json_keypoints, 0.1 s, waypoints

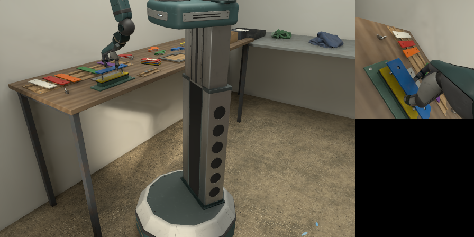R 265 -318 936, -8 -12 -99, 66 -75 3, 27, tips 14 18 124, 15 74 125, 6 45 63. Base. Camera 521 1060 1325, -37 -81 -45, -91 41 -1
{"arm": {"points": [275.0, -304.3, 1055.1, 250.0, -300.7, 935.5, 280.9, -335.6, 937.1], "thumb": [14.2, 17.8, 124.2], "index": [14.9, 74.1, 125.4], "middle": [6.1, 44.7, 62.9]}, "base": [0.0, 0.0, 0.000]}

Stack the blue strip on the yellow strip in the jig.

{"arm": {"points": [275.3, -304.4, 1053.6, 254.6, -305.8, 934.3, 276.2, -330.0, 935.2], "thumb": [16.3, 30.4, 122.1], "index": [16.2, 61.6, 123.2], "middle": [6.1, 44.3, 63.5]}, "base": [0.5, 0.0, -0.001]}
